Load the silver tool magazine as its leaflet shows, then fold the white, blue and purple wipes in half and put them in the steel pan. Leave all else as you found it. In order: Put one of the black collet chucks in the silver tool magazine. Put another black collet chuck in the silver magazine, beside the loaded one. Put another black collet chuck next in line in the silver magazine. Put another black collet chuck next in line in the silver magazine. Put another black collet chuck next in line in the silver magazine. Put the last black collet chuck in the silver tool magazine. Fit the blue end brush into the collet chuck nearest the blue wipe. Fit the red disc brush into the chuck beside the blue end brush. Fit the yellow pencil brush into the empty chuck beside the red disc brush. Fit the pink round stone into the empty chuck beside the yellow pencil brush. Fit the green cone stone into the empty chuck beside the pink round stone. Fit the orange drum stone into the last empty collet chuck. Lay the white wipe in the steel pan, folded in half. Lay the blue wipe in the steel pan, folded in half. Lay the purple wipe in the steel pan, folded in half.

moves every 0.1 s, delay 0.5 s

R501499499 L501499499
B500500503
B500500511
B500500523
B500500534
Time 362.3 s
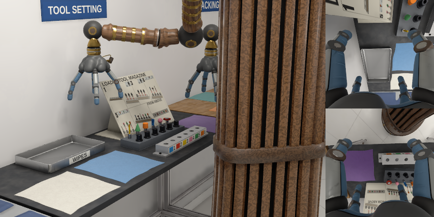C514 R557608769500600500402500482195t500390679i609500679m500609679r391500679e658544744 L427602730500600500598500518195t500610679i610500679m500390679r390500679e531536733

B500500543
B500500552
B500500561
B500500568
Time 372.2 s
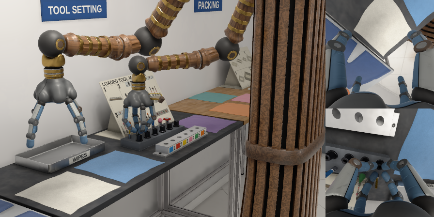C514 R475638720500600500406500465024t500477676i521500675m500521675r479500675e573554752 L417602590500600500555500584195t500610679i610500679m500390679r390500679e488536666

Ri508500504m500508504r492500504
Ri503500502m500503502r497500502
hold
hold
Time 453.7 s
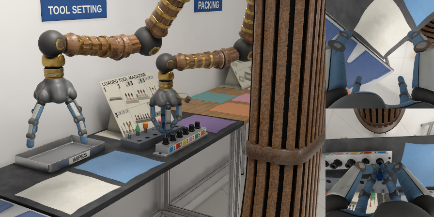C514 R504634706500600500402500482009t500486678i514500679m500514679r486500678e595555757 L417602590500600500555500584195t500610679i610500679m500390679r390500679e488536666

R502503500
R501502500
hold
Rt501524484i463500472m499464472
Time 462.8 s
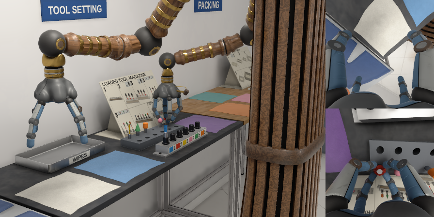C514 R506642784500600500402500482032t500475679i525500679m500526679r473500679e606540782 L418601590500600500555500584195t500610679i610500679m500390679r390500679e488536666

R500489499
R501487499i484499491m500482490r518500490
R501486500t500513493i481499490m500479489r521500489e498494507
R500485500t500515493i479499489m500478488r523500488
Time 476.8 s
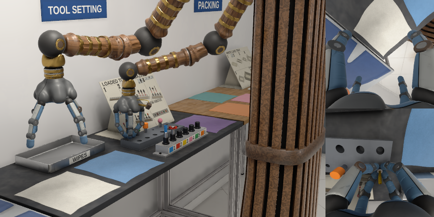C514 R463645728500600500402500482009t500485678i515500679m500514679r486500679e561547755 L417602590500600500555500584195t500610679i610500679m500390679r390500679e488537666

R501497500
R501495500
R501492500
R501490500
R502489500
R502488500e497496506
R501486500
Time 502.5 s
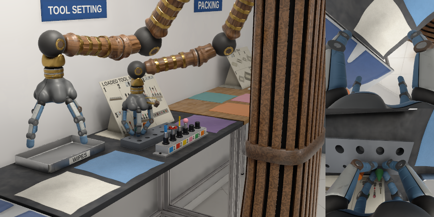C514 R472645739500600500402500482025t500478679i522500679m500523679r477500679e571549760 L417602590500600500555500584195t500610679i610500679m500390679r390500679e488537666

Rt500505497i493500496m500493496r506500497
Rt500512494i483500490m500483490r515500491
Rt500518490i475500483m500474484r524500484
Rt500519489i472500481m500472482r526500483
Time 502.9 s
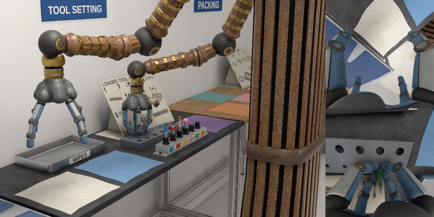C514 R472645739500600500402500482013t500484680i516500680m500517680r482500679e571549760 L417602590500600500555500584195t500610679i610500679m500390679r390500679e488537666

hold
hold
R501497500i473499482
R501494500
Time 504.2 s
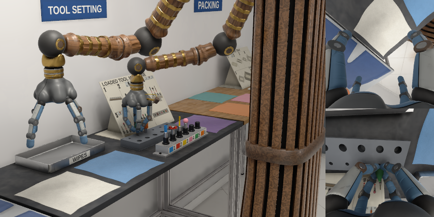C514 R472641739500600500402500482009t500486679i513500679m500515679r484500679e572549761 L417602590500600500555500584195t500610679i610500679m500390679r390500679e488537666

R503482499
R507483499
R512485499
R517491498
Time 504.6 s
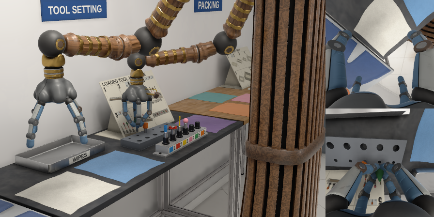C514 R472634739499600500402500482009t500486679i513500679m500515679r484500679e573548763 L417602590500600500555500584195t500610679i610500679m500390679r390500679e488536666

R521496498
R523498498
R524499499
R524500499
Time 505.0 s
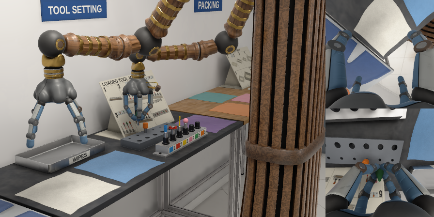C514 R474627739499600500402499482009t500486679i513500679m500515679r484500679e576548764 L417602590500600500555500584195t500610679i610500679m500390679r390500679e488536666

R524500500e517501503
R524500503
R524499506
R523499509
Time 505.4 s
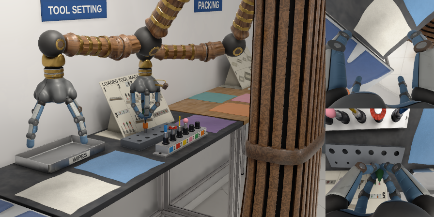C514 R482625738499600500402499482009t500486679i513500679m500515679r484500679e583550763 L418602590500600500555500584195t500610679i610500679m500390679r390500679e488536666

R522500511
R521500512
R520499513
R520499513
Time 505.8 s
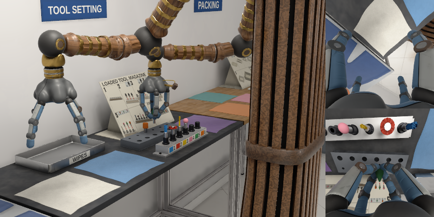C514 R492626739499600500402499482009t500486679i513500679m500515679r484500679e593551764 L417602590500600500555500584195t500610679i610500679m500390679r390500679e488536666

R521500512
R521499512i473500482m501474483r526499483
R520499512
R519499511
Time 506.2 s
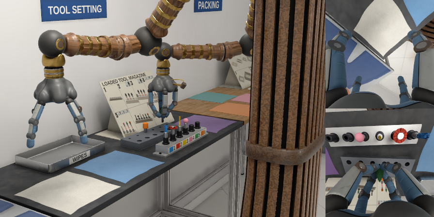C514 R503626744499600500402499482009t500486679i513500679m500515679r484500679e605550768 L418602590500600500555500584195t500610679i610500679m500390679r390500679e488536666

R519500510
R519499509
R519499507
R519499503
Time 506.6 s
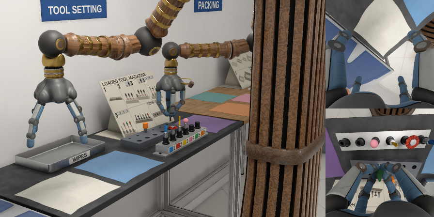C514 R510626749499600500402499482009t500486679i513501679m500515679r484500679e612548771 L418602590500600500555500584195t500610679i610500679m500390679r390500679e488536666

R519499501
R518500499
R517499498
R516499498
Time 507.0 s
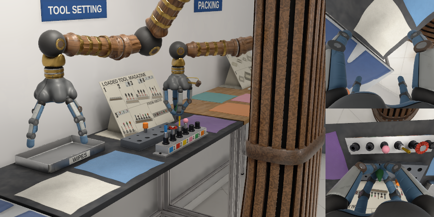C514 R519626753499600500402499482009t500486679i513501679m500515679r484500679e620545774 L418601590500600500555500584195t500610679i610500679m500390679r390500679e488536666

R515500498
R513501498
R511503498
R509505498
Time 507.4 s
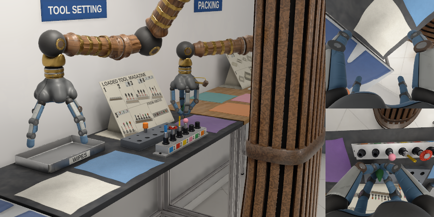C514 R527626754499600500402499482009t500486679i513501679m500515679r484500679e627542775 L418601590500600500555500584195t500610679i610500679m500390679r390500679e488536666

R506505499e503502497
R503505500
R502504499
R501502499
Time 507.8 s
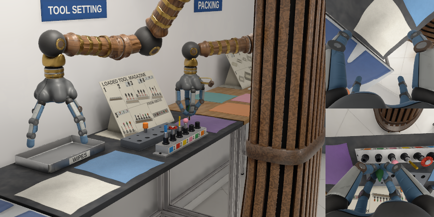C514 R532626753499600500402500482009t500486679i513501679m500515679r484500679e633539776 L418601590500600500555500584195t500610679i610500679m500390679r390500679e488536666

hold
hold
hold
hold
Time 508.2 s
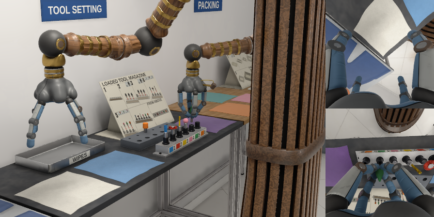C514 R535629753500600500402500482009t500486679i513501679m500515679r484500679e635540775 L418601590500600500555500584195t500610679i610500679m500390679r390500679e488536666

R501499498
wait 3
R500500499
R500502499
R500504499
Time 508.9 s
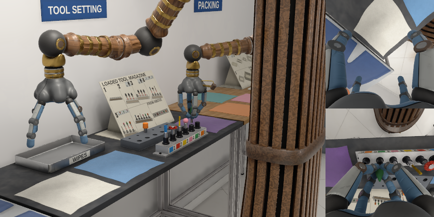C514 R535629753500600500402500482009t500486679i513501679m500515679r484500679e635540775 L418601590500600500555500584195t500610679i610500679m500390679r390500679e488536666

R500504499
R500504499t500517489i473499481r526500482
R501504499
R501504499
R501504499
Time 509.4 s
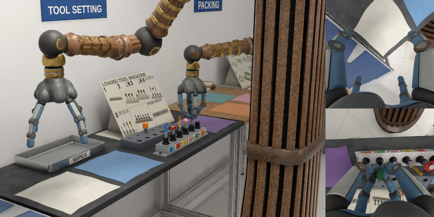C514 R534630753500600500402500482009t500486679i513501679m500515679r484500679e634540775 L418601590500600500555500584195t500610679i610500679m500390679r390500679e488536666

R501504499
R500504499
R500504499
R501504500
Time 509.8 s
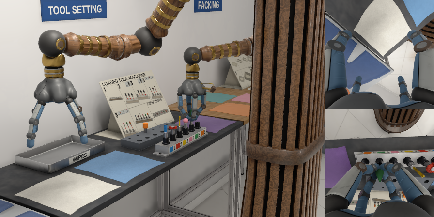C514 R534633753500600500402500482009t500486678i513500679m500515679r484500678e634540775 L418601590500600500555500584195t500610679i610500679m500390679r390500679e488536666

R501504500
R501504499
R500504499
R500504499
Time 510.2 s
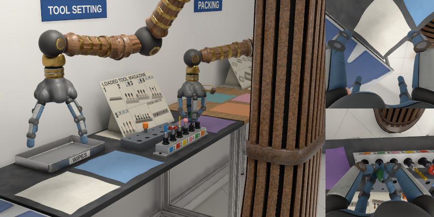C514 R534635753500600500402500482009t500486678i513500679m500515679r484500678e633541774 L418601590500600500555500584195t500610679i610500679m500390679r390500679e488536666

R501503499
hold
hold
R500499499
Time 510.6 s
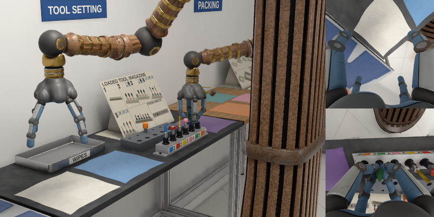C514 R534637753500600500402500482009t500486678i513500679m500515679r484500678e633541774 L418601590500600500555500584195t500610679i610500679m500390679r390500679e488536666

hold
hold
hold
hold
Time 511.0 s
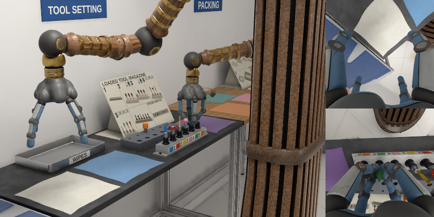C514 R534637753500600500402500482009t500486678i513500679m500515679r484500678e633541774 L418601590500600500555500584195t500610679i610500679m500390679r390500679e488536666

hold
hold
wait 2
Rt500509495i486500492m500487493r514500492
Rt500501500i499500500m500499500r501500500
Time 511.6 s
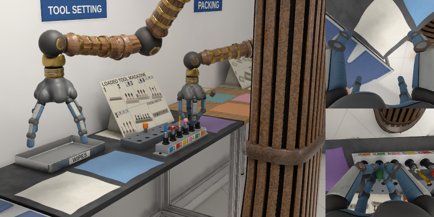C514 R534637753500600500402500482009t500485679i513500679m500515679r484500678e633541774 L418601590500600500555500584195t500610679i610500679m500390679r390500679e488536666

Rt500499500i501500500m500501500r499500500
Rt500499500i501500500m500501500r499500500
Rt500498499i502500499m500502499r499500499
Rt500498499i502500499m500502499r498500499
Rt500491499i511500499m500509499r491500499
Rt500489500i512500500m500511500r488500500
Rt500492500r491500500
Rm500505501r497500501
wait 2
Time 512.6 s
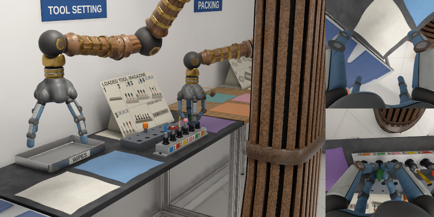C514 R534637753500600500402500482016t500482679i517500679m500518678r481500678e633541774 L418601590500600500555500584195t500610679i610500679m500390679r390500679e488536666

hold
hold
R501498499
R501496500
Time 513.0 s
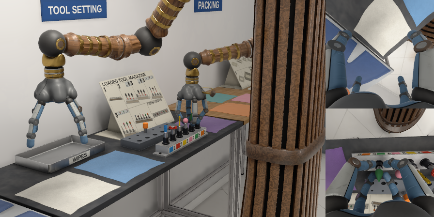C514 R534637752500600500402500482036t500472678i528500679m500528679r472500679e633541774 L418601590500600500555500584195t500610679i610500679m500390679r390500679e488536666

R501492500
R501488499
R501484498
R500481499
R500478499
R500477499
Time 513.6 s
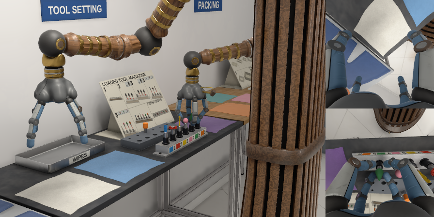C514 R534636753500600500402500482036t500472678i528500679m500528679r472500679e633541774 L418601590500600500555500584195t500610679i610500679m500390679r390500679e488536666

R496476499
R489478498e488504500
R480488497e479510496
R472499497e471512494
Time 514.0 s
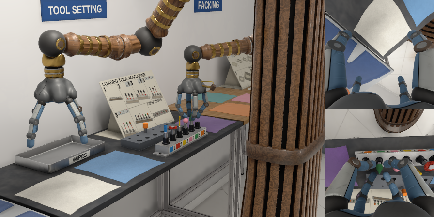C514 R534629753499600500402500482036t500472678i528500679m500528679r472500679e634539776 L418601590500600500555500584195t500610679i610500679m500390679r390500679e488536666

R468504497e468513493
R468505497
R468505497
R468505497
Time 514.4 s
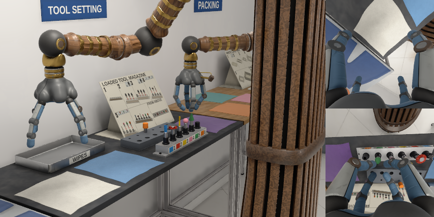C514 R529619752500600500402500482036t500472678i528500679m500528679r472500679e630540777 L418601590500600500555500584195t500610679i610500679m500390679r390500679e488537666

R467505497
R467505497
R467505497
R468504498
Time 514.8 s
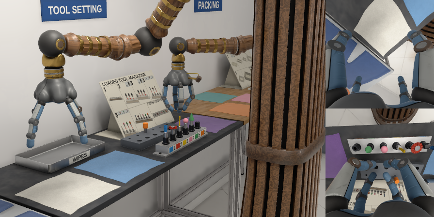C514 R516621752501600500402500482036t500472678i528500679m500528679r472500679e620544775 L417602590500600500555500584195t500610679i610500679m500390679r390500679e488537666

R469504498
R470505498
R472506498
R475507498
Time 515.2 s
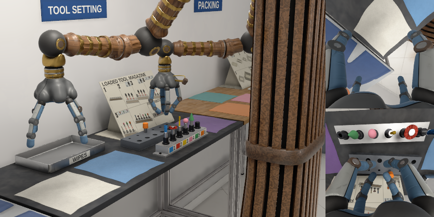C514 R502624751501600500402501482036t500472678i528500679m500528679r472500679e605548772 L418601590500600500555500584195t500610679i610500679m500390679r390500679e488537666

R482512500
R490518500
R496520500
R500518501
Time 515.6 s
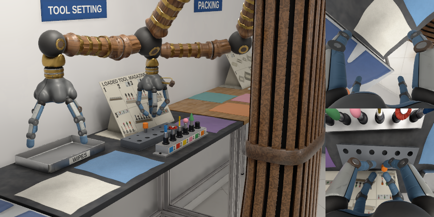C514 R486627750501600500402501482036t500472678i528500679m500528679r472500679e588548769 L417602590500600500555500584195t500610679i610500679m500390679r390500679e488537666

R501515501
R502513500
R501510499
R501507499
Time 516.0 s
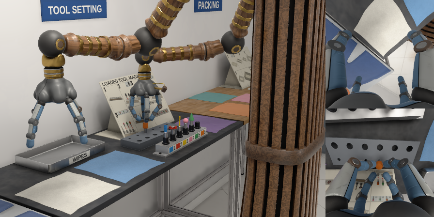C514 R480634750501600500402501482036t500472678i528500679m500528679r472500679e582548767 L417602590500600500555500584195t500610679i610500679m500390679r390500679e488537666

hold
hold
hold
hold
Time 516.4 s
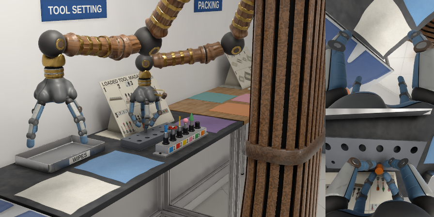C514 R480640750500600500402500482036t500472678i528500679m500528679r472500679e582549765 L418602590500600500555500584195t500610679i610500679m500390679r390500679e488537666

hold
R502500501
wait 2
R501499500
hold
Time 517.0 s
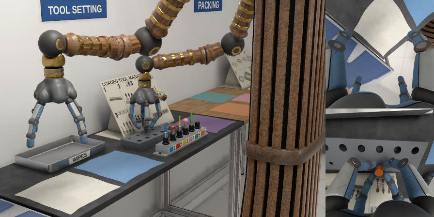C514 R480641750500600500402500482036t500472678i528500679m500528679r472500679e582549765 L418602590500600500555500584195t500610679i610500679m500390679r390500679e488537666

Rt500502501i497500500m500497500r503500500
Rt500504501i494500500m500495500r505500500
Rt500505500m500495500r505500500
Rt500506500i494500500m500494500r505500500
Rt500506500i494500500m500494500r505500500
Rt500505500i494500500m500494500r505500500
Rt500501499i498500499m500498499r501500499
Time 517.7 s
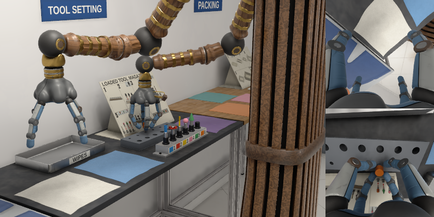C514 R480641750500600500402500482034t500473679i527500679m500527679r473500679e582549765 L418602590500600500555500584195t500610679i610500679m500390679r390500679e488537666

Rt500509494i487500492m500487492r512500493
Rt500517489i476500484m500476484r524500485
Rt500523486i468500478m500469479r531500479
Rt500521487i470500480r530500480
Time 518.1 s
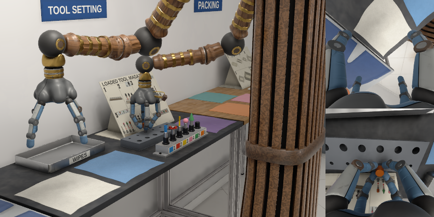C514 R480641751500600500402500482022t500479680i521500680m500521680r479500679e582549765 L418602590500600500555500584195t500610679i610500679m500390679r390500679e488537666

hold
hold
R501497500
R501494500
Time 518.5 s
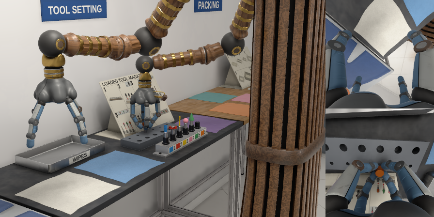C514 R480641751500600500402500482018t500481678i519500678m500519678r480500678e582549765 L417602590500600500555500584195t500610679i610500679m500390679r390500679e488537666

R501492500
R501491499e497496506
R502490500e497495506
R502488500e498497504
R501487500
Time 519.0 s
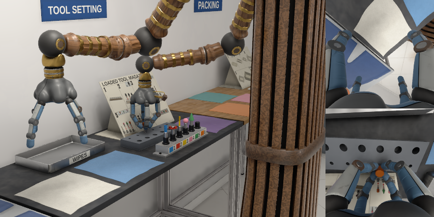C514 R480640751500600500402500482018t500481678i518500678m500519678r481500678e582549765 L418602590500600500555500584195t500610679i610500679m500390679r390500679e488537666

R501486500
R501484500
R501483500
R502483500
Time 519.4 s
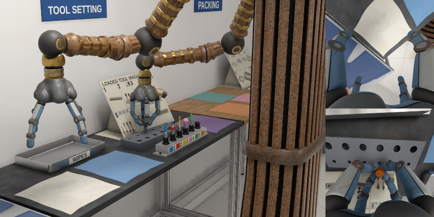C514 R480637751500600500402500482018t500481678i518500678m500519678r481500678e583548767 L417602590500600500555500584195t500610679i610500679m500390679r390500679e488536666

R503482500
R507483499
R512486499
R517491498
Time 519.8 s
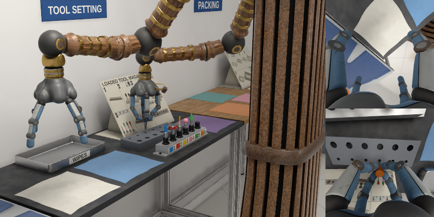C514 R480631751500600500402500482018t500481678i518500678m500519678r481500678e583548768 L418602590500600500555500584195t500610679i610500679m500390679r390500679e488537666

R520495498
R523498498e516501502
R523500498
R523500499
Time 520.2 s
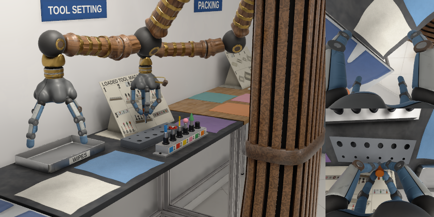C514 R481624751499600500402499482018t500481678i518500678m500519678r481500678e585547770 L417602590500600500555500584195t500610679i610500679m500390679r390500679e488537666

R524500500
R524499503
R523499506
R522499509
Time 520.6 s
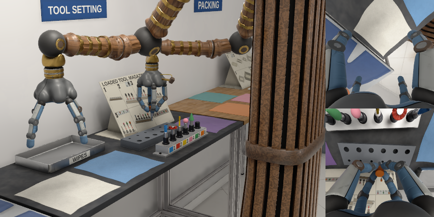C514 R491621750499600500402499482018t500481678i518500678m500519678r481500678e595549770 L418602590500600500555500584195t500610679i610500679m500390679r390500679e488537666

R521500511
R521500513
R520499513
R519499513
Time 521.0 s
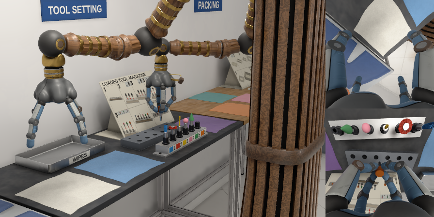C514 R501621750499600500402499482018t500481678i518500678m500519678r481500678e605548770 L418602590500600500555500584195t500610679i610500679m500390679r390500679e488537666

R519499512
R520499512
R519499512
R519499512
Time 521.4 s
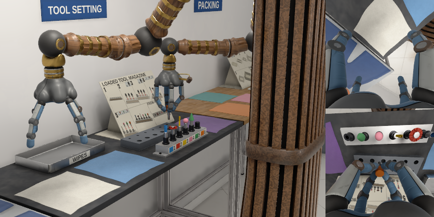C514 R510622755499600500402499482018t500481678i518500678m500519678r481500678e614546773 L418602590500600500555500584195t500610679i610500679m500390679r390500679e488536666

R518499511
R519500509
R519500506
R519499503
